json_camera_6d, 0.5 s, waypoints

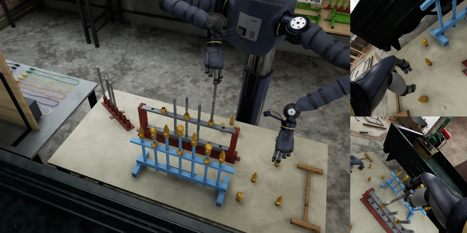R 174 -155 1238, 1 76 65, -1 65 -76, 4, tips 15 37 124, 24 55 125, 6 58 125, -10 42 56, -22 42 51. L 470 182 1371, 1 70 71, 31 -68 66, 40, tips 15 -19 124, 24 -74 125, 6 -74 125, -10 -40 66, -21 -39 59. Base. Camera 1252, -1 -70 -71
{"right": {"position": [0.174, -0.155, 1.238], "rotation": [1.000, -0.002, -0.019, -0.013, 0.648, -0.762], "gripper": 0.004, "thumb": [0.015, 0.037, 0.124], "index": [0.024, 0.055, 0.125], "middle": [0.006, 0.058, 0.125], "ring": [-0.010, 0.042, 0.056], "little": [-0.022, 0.042, 0.051]}, "left": {"position": [0.470, 0.182, 1.371], "rotation": [-0.950, -0.216, 0.226, 0.312, -0.682, 0.662], "gripper": 0.040, "thumb": [0.015, -0.019, 0.124], "index": [0.024, -0.074, 0.125], "middle": [0.006, -0.074, 0.125], "ring": [-0.010, -0.040, 0.066], "little": [-0.021, -0.039, 0.059]}, "base": [0.000, 0.000, 0.000]}

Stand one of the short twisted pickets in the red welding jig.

{"right": {"position": [0.173, -0.046, 1.347], "rotation": [1.000, -0.002, -0.019, -0.013, 0.647, -0.762], "gripper": 0.000, "thumb": [0.016, 0.050, 0.120], "index": [0.022, 0.048, 0.122], "middle": [0.006, 0.051, 0.122], "ring": [-0.011, 0.043, 0.056], "little": [-0.022, 0.042, 0.050]}, "left": {"position": [0.470, 0.181, 1.372], "rotation": [-0.950, -0.216, 0.226, 0.312, -0.681, 0.662], "gripper": 0.040, "thumb": [0.015, -0.019, 0.124], "index": [0.024, -0.074, 0.125], "middle": [0.006, -0.074, 0.125], "ring": [-0.010, -0.040, 0.066], "little": [-0.021, -0.039, 0.059]}, "base": [0.000, 0.000, 0.000]}
